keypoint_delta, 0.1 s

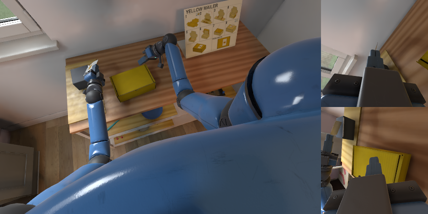R -121 628 584, -75 66 1, 54 61 58, 0. L -373 604 524, -23 13 96, 42 91 -2, 0. Base. Camera 767, 0 91 41, 100 0 0

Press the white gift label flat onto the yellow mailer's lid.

R500500500498498498502503503 L503498494527507503522500506 B500500500
